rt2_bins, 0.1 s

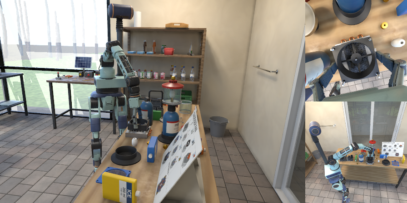R 678 89 69, 7 12 -99, 87 -49 0, 132. Base. Camera 1916 -292 573, -90 35 -26, 35 94 3

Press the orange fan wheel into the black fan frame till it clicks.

0 128 128 134 128 128 128 11 128 128 128
